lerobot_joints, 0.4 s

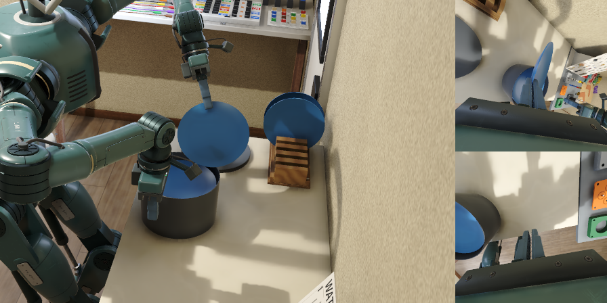R joints 117 68 -119 129 -84 81 -122, 343 -270 184, -1 0 -100, 0 -100 0, 5. L joints 111 53 -106 128 -92 48 -92, 419 82 258, 34 -50 -80, 7 -83 55, 1. Torso joints 410. Base. Camera 518 -1336 1081, -2 83 -56, 99 8 8
{"right_j1.pos": 117.1, "right_j2.pos": 68.3, "right_j3.pos": -119.1, "right_j4.pos": 129.2, "right_j5.pos": -84.4, "right_j6.pos": 81.5, "right_j7.pos": -122.3, "right_grip.pos": 4, "left_j1.pos": 111.3, "left_j2.pos": 53.1, "left_j3.pos": -105.6, "left_j4.pos": 127.8, "left_j5.pos": -92.0, "left_j6.pos": 48.4, "left_j7.pos": -92.2, "left_grip.pos": 1, "t1.pos": 410.2, "forward.pos": 0.0, "left.pos": 0.0, "turn_left.pos": 0.0}

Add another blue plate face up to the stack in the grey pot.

{"right_j1.pos": 117.1, "right_j2.pos": 68.3, "right_j3.pos": -119.0, "right_j4.pos": 129.2, "right_j5.pos": -84.4, "right_j6.pos": 81.5, "right_j7.pos": -122.3, "right_grip.pos": 7, "left_j1.pos": 102.0, "left_j2.pos": 54.2, "left_j3.pos": -106.9, "left_j4.pos": 131.7, "left_j5.pos": -90.0, "left_j6.pos": 31.9, "left_j7.pos": -93.4, "left_grip.pos": 0, "t1.pos": 410.0, "forward.pos": -0.1, "left.pos": 0.1, "turn_left.pos": 0.0}
